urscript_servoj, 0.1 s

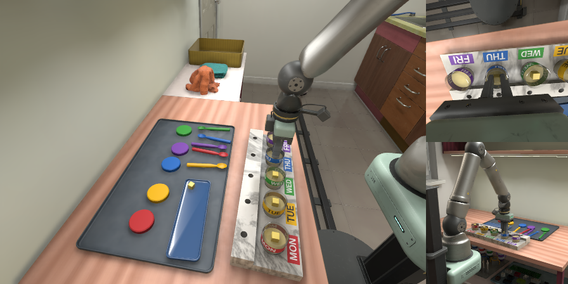R joints 9 18 2 128 -1 34 -1, 424 -48 73, 0 0 -100, 9 100 0, 14. Torso joints 475. Base. Camera 549 442 491, 10 -77 -63, -99 -13 1
servoj([0.1545, 0.3184, 0.0347, 2.2340, -0.0227, 0.5860, -0.0137])
rq_move(222)
set_torso([0.475])
set_base([0.000, 0.000, 0.0000])

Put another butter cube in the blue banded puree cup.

servoj([0.1541, 0.3241, 0.0342, 2.2352, -0.0230, 0.5786, -0.0132])
rq_move(223)
